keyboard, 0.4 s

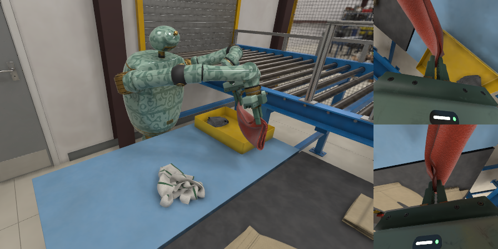R 326 401 819, 29 92 -26, 73 -4 68, 7. L 283 396 1015, 31 92 -23, -79 38 47, 7. Base. Camera 655, 1 46 89, 100 -3 0

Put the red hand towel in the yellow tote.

R> x3 L> x2 B -17 -10 13.0
